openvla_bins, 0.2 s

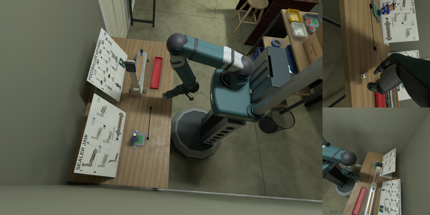R 42 -95 1274, -29 -10 95, -90 36 -23, 16, tips 15 25 124, 16 69 125, 7 43 74. Base. Camera 1987, 7 -40 -91

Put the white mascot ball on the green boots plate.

130 137 138 143 116 118 40 128 130 128 128 126 128 128 128 128 128 128 128
